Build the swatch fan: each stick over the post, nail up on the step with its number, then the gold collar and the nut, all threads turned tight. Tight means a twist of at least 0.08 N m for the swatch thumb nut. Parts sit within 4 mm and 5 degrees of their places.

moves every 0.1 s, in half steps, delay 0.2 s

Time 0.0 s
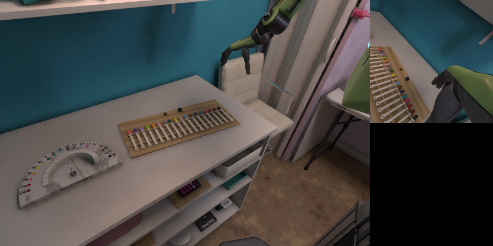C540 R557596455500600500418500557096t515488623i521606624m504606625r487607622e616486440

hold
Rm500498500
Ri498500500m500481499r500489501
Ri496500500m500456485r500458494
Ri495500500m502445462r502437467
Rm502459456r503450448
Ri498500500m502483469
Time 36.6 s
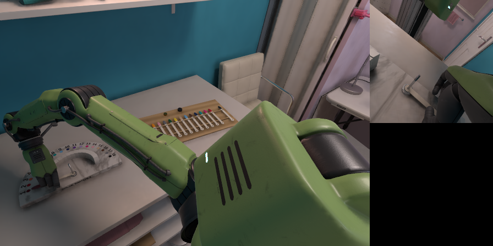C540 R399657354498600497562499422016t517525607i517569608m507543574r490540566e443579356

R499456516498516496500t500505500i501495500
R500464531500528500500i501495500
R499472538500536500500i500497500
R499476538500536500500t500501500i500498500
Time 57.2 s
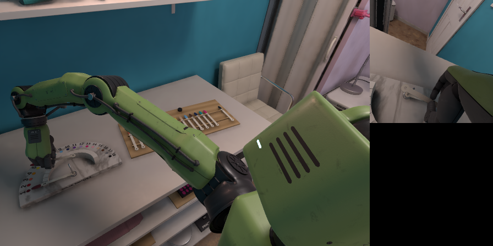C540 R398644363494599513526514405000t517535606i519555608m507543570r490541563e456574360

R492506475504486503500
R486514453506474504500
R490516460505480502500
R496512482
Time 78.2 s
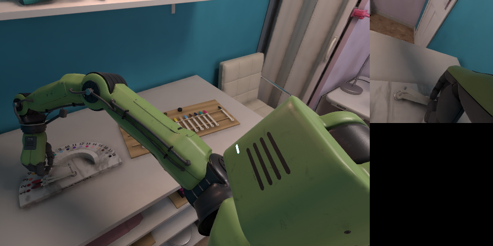C540 R394650360498599512507512401000t517535607i519555608m506543571r490541563e454574363

R500516504500512500500
R501524506500518500500
R499526507498522501500
R499528507499522503500
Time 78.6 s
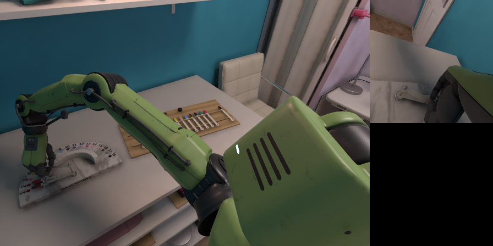C540 R394652361499599512502512401000t517535607i519555608m506543571r490541563e455574364

R498526505501516502500t501502499
R499524503503510501500
R499518503503506501500
R500510500501504502500t500501500
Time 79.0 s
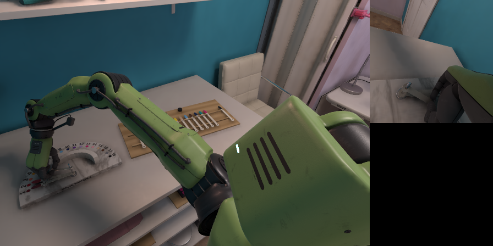C540 R394658362499599513488512401000t517535607i519555608m506543571r490541563e456576367

R500504500t500499500i500501500
Rt500498500i500503500
Rt500496500i500504500
Rt500496500i499505500
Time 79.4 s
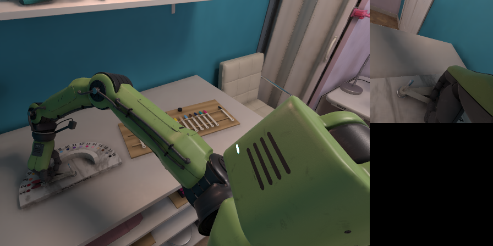C540 R394660363499599513485513402000t517535607i519555608m506543571r490541563e457576367

Rt500498500
Ri499504501
hold
hold
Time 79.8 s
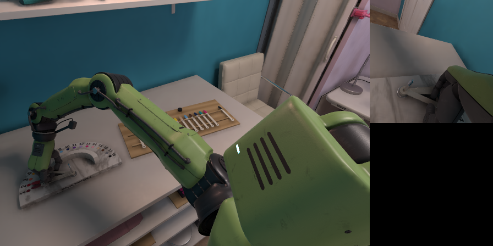C540 R394660363499599513486513402005t517531607i518559607m506543571r490541563e457576367

R500500500500502500500t500498500i499506501m500500501r500500501
R500502500496514502500i499507501m500500502r500499502
R497504499491526504500i499507501m500500502r500499502
R497504499487534506500m500500502r500499502
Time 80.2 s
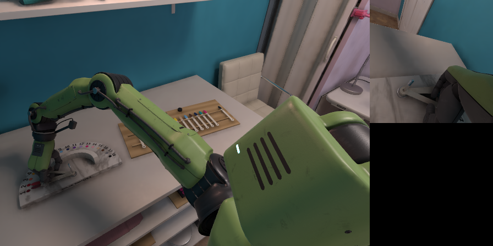C540 R394660363499599513485513402006t517531607i518561607m506543571r490541563e457576367

R496504497486534507500t500497500i499507501
R496502495486532507500r500500501
R494500496487528504500
R495498498487526504500i500501500m500501501
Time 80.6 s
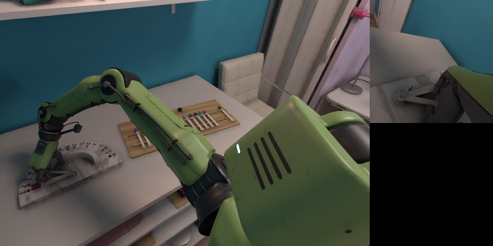C540 R394660362497600505464504407011t517529607i517567608m506543573r490540565e462576374

R494498496487524506500t500498500i500499500
R495498494486522507500i500497500
R495496494487520504500
R497498493490514503500
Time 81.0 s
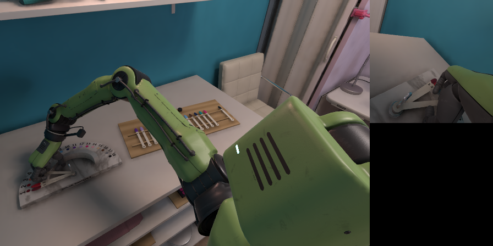C540 R392660361493600495445492417017t517526607i517571608m506544574r490540566e469579381

R499500494
R500502496
hold
R500500500
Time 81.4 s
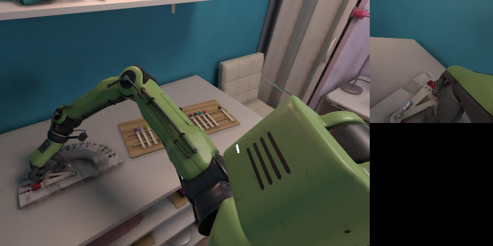C540 R391660359491599490438486423016t517525607i517569608m506544574r490540566e471580383

R500498504
hold
hold
R500500500
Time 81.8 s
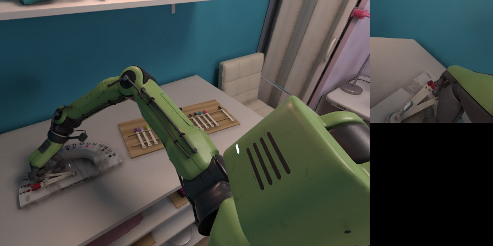C540 R391660360491599490438486422016t517525607i517569608m506544574r490540566e471580383

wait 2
R500494500500498500500
R500488500500496500500
R500480500499494498500
R500472500497494499500
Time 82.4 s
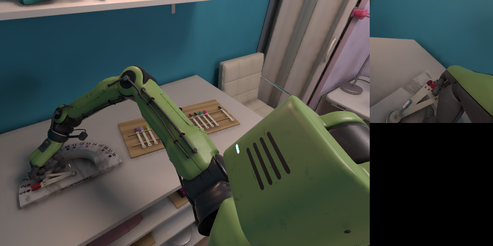C540 R391659360491599490439486422016t517525607i517569608m506544574r490540566e471580383

R500464500496492497500
R497456504496494497500t500504500i501495500
R484446521496506497500t500505500
R471440541497520495500i501494500
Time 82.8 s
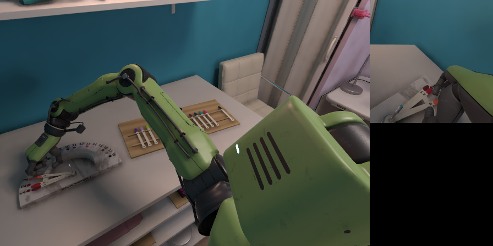C540 R391651360493599487443485419015t517526607i517568608m506544574r490540566e470577381

R471462556500528491500
R479492561502532490500t500502500
R482514564503532492500
R486522567505534491500t500499499i500498499m500500499r500500499
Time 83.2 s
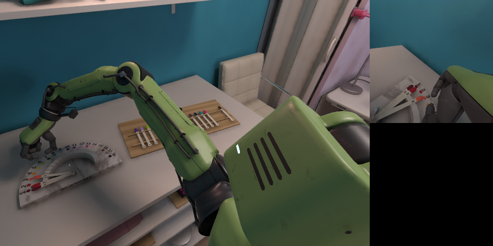C540 R386643371496599487429488431008t517530607i518562608m506544574r490540566e469576380

R487514564505534491500t500501500i500500499m500499500r500500501
R486504562504534494500t500501500r500500501
R486504562504534494500i500501500m500500501
R490510558505532493500
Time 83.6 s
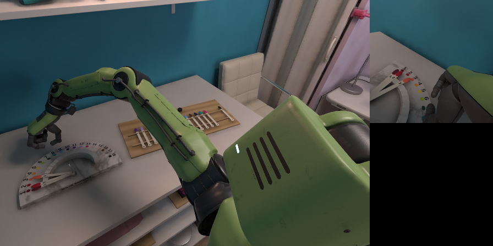C540 R383646385499600490413494450006t517531607i518562607m506543574r490540566e467579379

R493508537505520496500
hold
hold
hold
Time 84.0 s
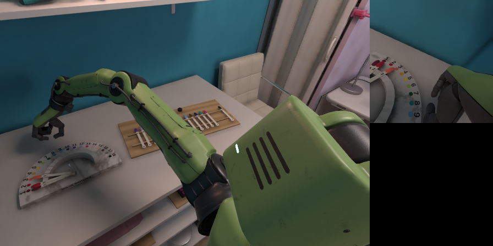C540 R381648393501600492407498464006t517532607i518562608m506543575r490540567e465581378

R500500500
B495500500
B486500500
B476500500
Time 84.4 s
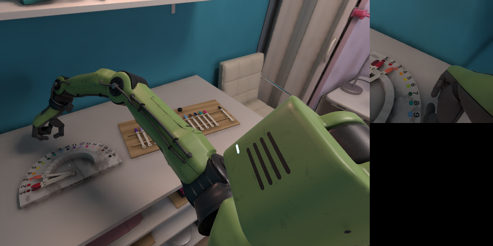C540 R381648393501600493407498464006t517532607i518562608m506543575r490540567e465581378

R507496501 B467500500
B458500500
B450500500
B444500500
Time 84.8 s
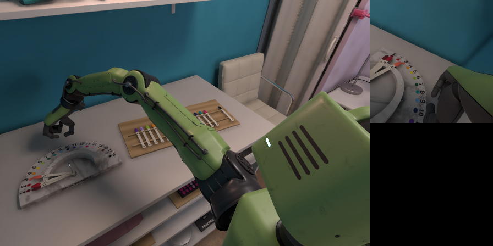C540 R394648397501600493407499464006t517532607i518562608m506543575r490540567e478581382

B439500500
B434500500
B431500500
B429500500
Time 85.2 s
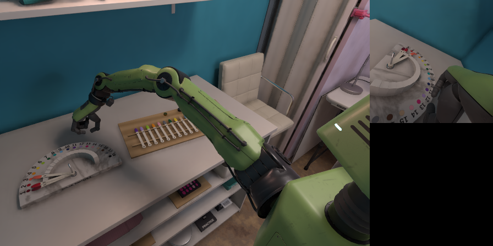C540 R419648405501600493407498464006t517532607i518562608m506543575r490540567e503581390

B430500500
B431500500
B434500500
B439500500
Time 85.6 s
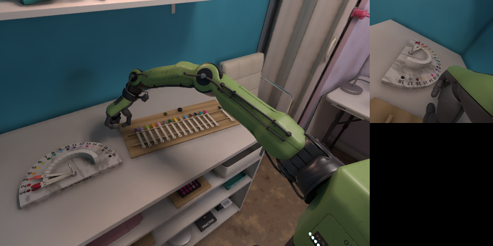C540 R447648414501600492407498464006t517532607i518562608m506543575r490540567e531581400

B445500500
B451500500
B458500500
B467500500
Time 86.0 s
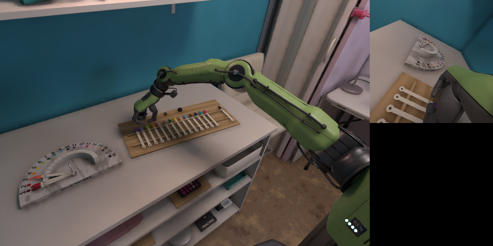C540 R470648422501600492407498464006t517532607i518562608m506543575r490540567e554581407

B477500500
B487500500
hold
hold
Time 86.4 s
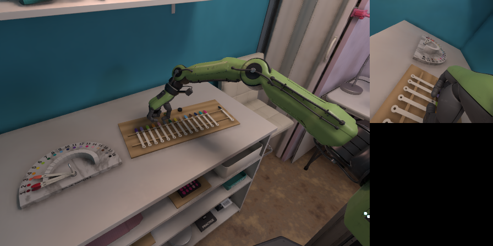C540 R481648425501600492407498464006t517532607i518562608m506543575r490540567e564581410

hold
hold
hold
hold
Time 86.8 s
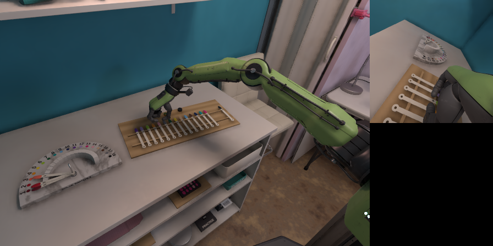C540 R480648425501600493407498464006t517532607i518562608m506543575r490540567e564581410

R499504498
R498530496503504501500
R497552495504508505500
R498540496504506503500
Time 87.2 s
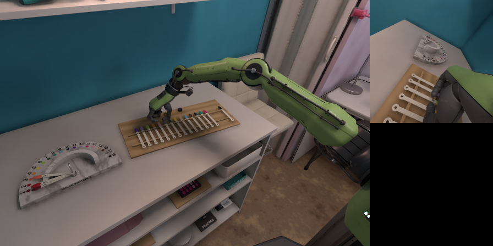C540 R480650425501600493406498465006t517532607i518562608m506543575r490540567e564582411

R499514498
hold
hold
hold
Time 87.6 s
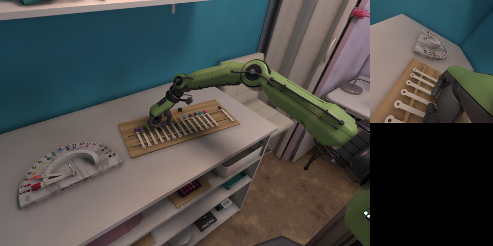C540 R480655424499600495406498467006t517532607i518562608m506543575r490540567e565583411

hold
hold
R500498500
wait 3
B503500500
B509500500
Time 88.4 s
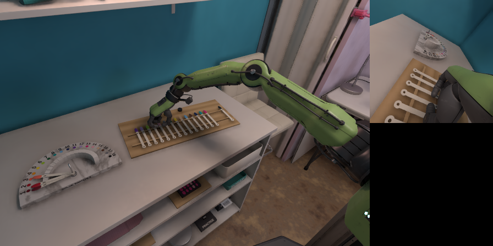C540 R480655425499600495406498467006t517532607i518562608m506543575r490540567e565582411

B512500499
B508500499
hold
hold
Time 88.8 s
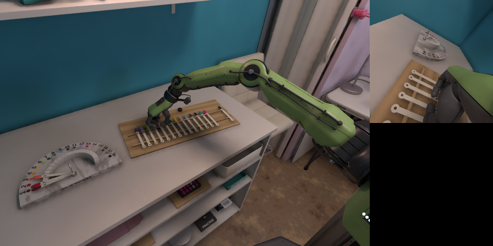C540 R477655424499600495405498467006t517532607i518562608m506543575r490540567e561582410

hold
hold
hold
hold
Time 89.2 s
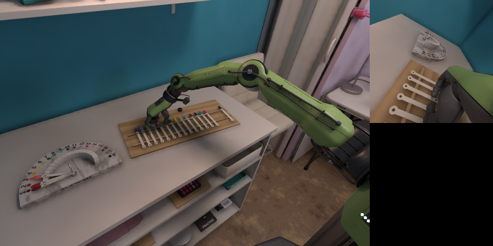C540 R477655424499600495405498468006t517532607i518562608m506543575r490540567e562582410

hold
R499520498503504501500
R497538499506506504500
R499538498506506504500
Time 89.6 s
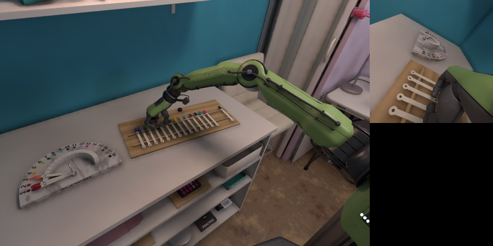C540 R477655424499600495405497468006t517532607i518562608m506543575r490540567e561583410

R500526500504506500500
R500518500502506499500
R499512498
R500506500501502502500
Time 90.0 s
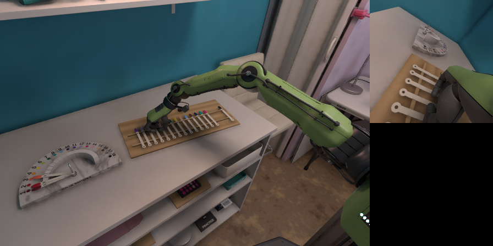C540 R477663424498600499404498472006t517532607i518562608m506543575r490540567e561584410

hold
hold
hold
R500502500500502500500
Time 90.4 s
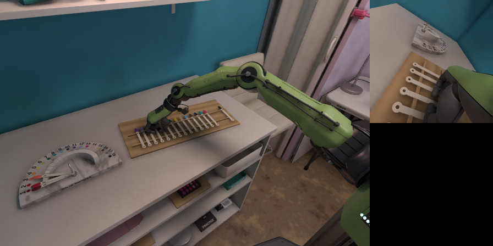C540 R477664424497600500404497474006t517532606i518562608m506543575r490540567e561584411

Rt500498500i499502500
Rt500497500
Rt500495501i499504500
Rt500495501
Rt500494501i499504500
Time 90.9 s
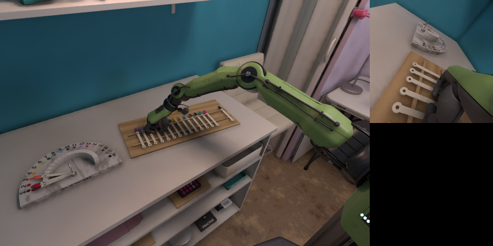C540 R477664424497600499403497474008t517531606i518564607m506544575r490540567e561584410

Rt500495501i500501500
Rt500496501
R502500499500498500500t500497501
R502496499
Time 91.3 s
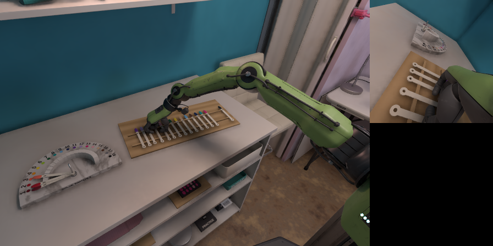C540 R476664424497600500403497474015t517526606i517567608m506544575r490540567e561584410

R500494500500496500500
R500492500t500503500i500498500
R500492500t500502499m500500499r500500499
Rt500503500
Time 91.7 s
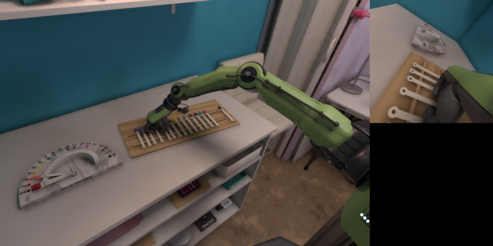C540 R477663424498600500404498472017t517524607i517567608m506544575r490540567e561584410

R500498500500500500500t500501499i500498499
Rt500501500m500500498r500500498
Rt500501500i500499500m500500501r500500501
Ri500499500m500500499r500500499
Rt500503500i500499501m500500501r500500501
Rt500501500i500499500r500500499
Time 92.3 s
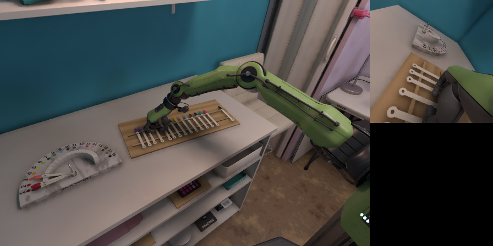C540 R477662424498600499404497472010t517529606i518564608m506543573r490540565e561584410

Rt500502500r500500501
Ri500498500m500500499r500500499
Rt500503500m500500501r500500501
Rt500501500m500501500r500501500
R499500498t500502500m500500501r500500501
Rt500501499i500498499m500500499r500500499
Rt500501500i500499500m500500501r500500501
Ri500501500
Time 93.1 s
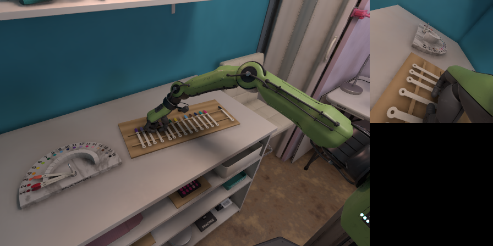C540 R476662424498600499404497472006t517532606i518562608m506543574r490540566e561584410

Ri500501500r500500501
R502506499500502500500
R502512499500504500500
R502510499500504500500
hold
R500500500
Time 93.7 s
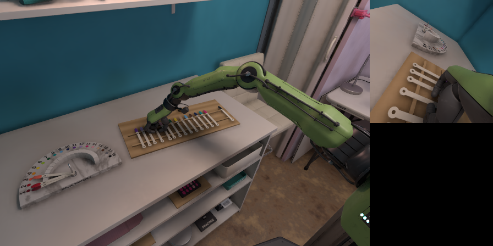C540 R477664424498600499403498474006t517532606i518562608m506543574r490540566e561584410

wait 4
Ri500500501
hold
hold
Rt500504500i500496500
Rt500505500i500495500
Ri500495500
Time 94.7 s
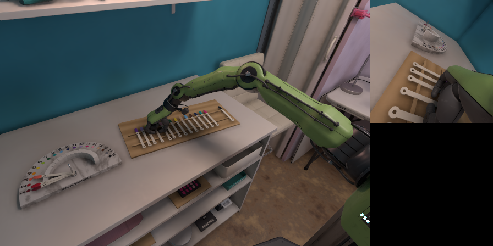C540 R477664424497600499403497474006t517532606i518562608m506543574r490540566e561584410

Ri501495500
Rt500498500i500499499
Rt500498499i500498498m500500499r500500498
Ri500499499m500500497r500500497
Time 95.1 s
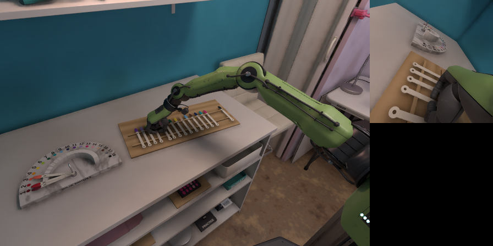C540 R477664424497600499403497474000t517536607i518558609m506543574r490540566e561584410

Rt500500499i500498500
Rr500500498
Rm500500498
R500500500t500501500
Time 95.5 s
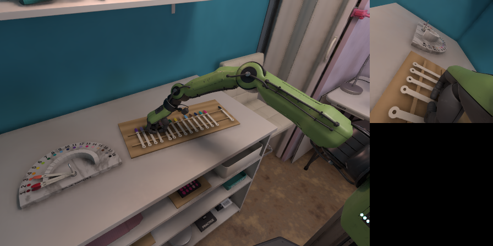C540 R477664424497600499403497474000t517535606i519556608m506544572r490540564e561584410

R500496500500498500500i500498499
R500490500
R500484500497496499500
R500478500497494499500t500502500i500499500
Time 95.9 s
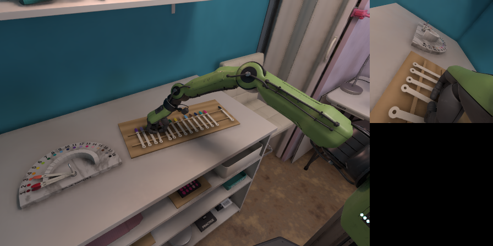C540 R477663424497600499404497474000t517535606i519555608m506544570r490540563e561584410

R500474500497494499500
R499470498497494499500
R501480497
R500492500
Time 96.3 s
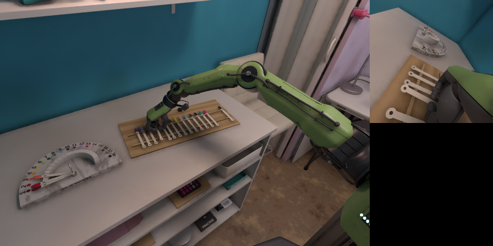C540 R477659424498600497405497470000t517535607i519555608m506544570r490540563e561582410

hold
hold
R506496488502484499500
R511490477505470497500
